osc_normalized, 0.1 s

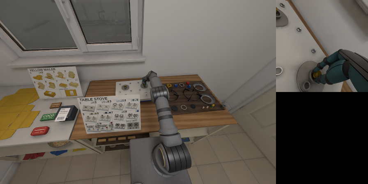R 702 15 89, 0 0 -100, 97 25 0, 0, tips 5 31 105, 22 46 106, 5 37 60. Base. Head -6 49. Camera 18 151 753, 66 -7 -75, -10 -100 0

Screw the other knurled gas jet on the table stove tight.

[0.000, 0.000, 0.000, 0.000, 0.000, 0.000, 1.00, 0.004, 0.002, -0.009, -0.010, -0.001, -0.005, 0.000, 0.000, 0.000, 0.000, 0.000, 0.000, 0.000, 0.000]
